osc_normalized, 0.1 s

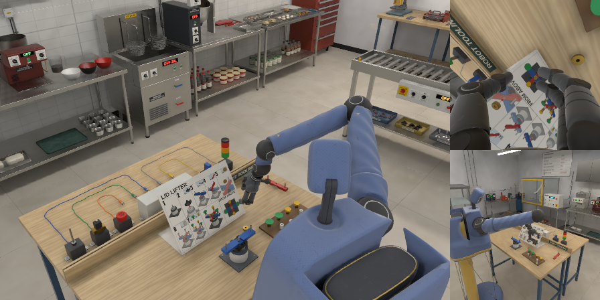R 747 -208 149, 47 2 -88, -78 48 -41, 47, tips 0 -36 177, 15 34 178, -15 34 178. Base. Camera -508 672 1372, 72 -44 -53, -53 -85 -1

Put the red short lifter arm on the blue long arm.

[0.103, -0.130, -0.022, 0.038, 0.000, -0.106, 0.38, 0.000, 0.000, 0.000, 0.000, 0.000, 0.000, 0.000, 0.000, 0.000, 0.000, 0.000, 0.000]
